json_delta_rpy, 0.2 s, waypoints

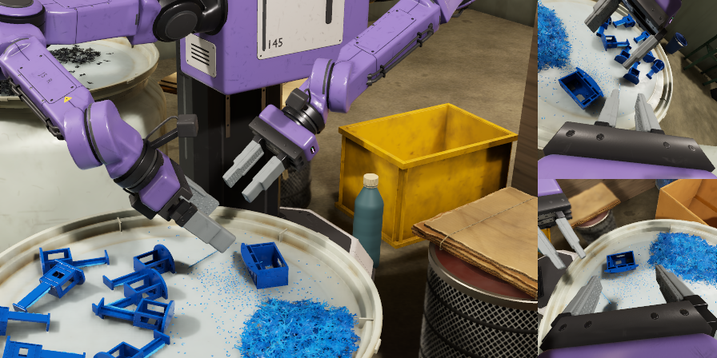R 490 -414 651, 24 68 -69, 94 -34 0, 94. L 414 -320 653, 2 -81 -59, -92 -24 31, 30. Camera 1419 -981 1229, -74 52 -43, 57 82 1

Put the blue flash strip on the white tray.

{"done": true}
